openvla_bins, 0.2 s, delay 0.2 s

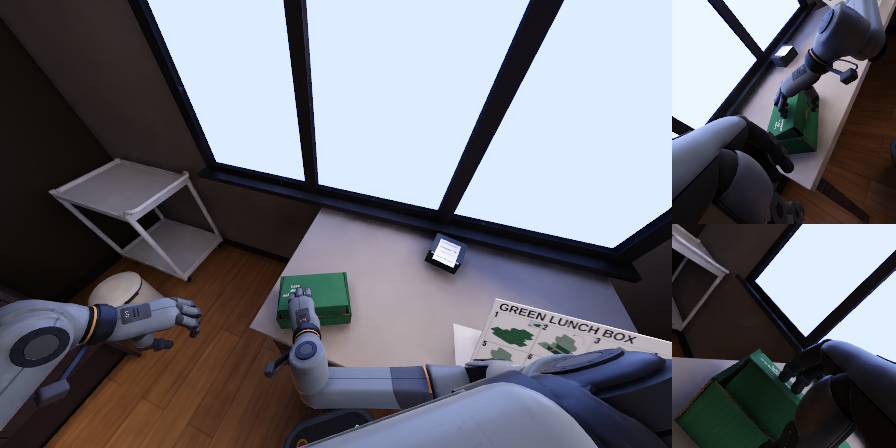R -103 259 663, -3 36 93, -26 -90 34, 66, tips 16 8 124, 28 92 125, 6 89 125, -16 86 121. L -338 244 485, -1 70 72, -79 44 -43, 31, tips 16 -23 123, 26 -70 124, 6 -71 125, -15 -71 121. Base. Head -14 46. Camera 1547, 0 -70 -72

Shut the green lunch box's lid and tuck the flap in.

128 132 127 119 129 127 228 128 125 128 128 132 128 128 132 128 127 131 128 128 128 128 128 128 128 82 128 128 128 128 128 128 128 128 128 128 128 128 128 128 128 128 128
